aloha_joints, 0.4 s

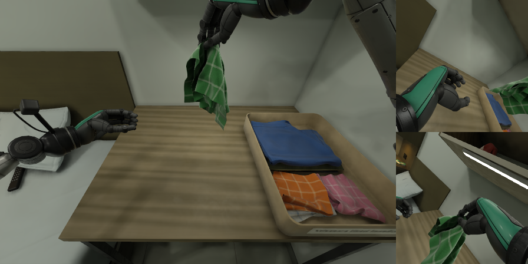R joints 84 36 -41 111 62 -71 30, 540 -25 1206, 36 36 -86, 72 49 50, 0, tips 19 52 120, 24 62 127, 4 47 122, -12 49 122, -27 50 109. L joints 7 69 -7 117 115 -18 35, 522 197 1008, 19 -96 -21, -98 -20 1, 34, tips 14 -22 124, 21 -71 125, 4 -71 125, -13 -72 122, -27 -74 109. Torso joints 225. Base. Head 0 32. Camera 153 1 1284, 76 0 -65, 0 -100 0
[0.117, 1.208, -0.114, 2.044, 2.001, -0.317, 0.611, 0.35, 0.014, -0.022, 0.124, 0.021, -0.071, 0.125, 0.004, -0.071, 0.125, -0.013, -0.072, 0.122, -0.027, -0.074, 0.109, 1.468, 0.635, -0.718, 1.939, 1.083, -1.237, 0.520, 0.00, 0.019, 0.052, 0.120, 0.024, 0.062, 0.127, 0.004, 0.047, 0.122, -0.012, 0.049, 0.122, -0.027, 0.050, 0.109, 0.225, 0.000, 0.000, 0.000, 0.000, 0.559]

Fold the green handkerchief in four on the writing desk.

[0.116, 1.207, -0.113, 2.045, 2.002, -0.317, 0.610, 0.36, 0.015, -0.023, 0.124, 0.021, -0.071, 0.125, 0.004, -0.072, 0.125, -0.013, -0.072, 0.122, -0.027, -0.074, 0.109, 1.468, 0.635, -0.718, 1.939, 1.083, -1.237, 0.520, 0.00, 0.020, 0.074, 0.106, 0.020, 0.035, 0.116, 0.004, 0.045, 0.120, -0.012, 0.049, 0.122, -0.027, 0.050, 0.109, 0.225, 0.000, 0.000, 0.000, 0.000, 0.560]
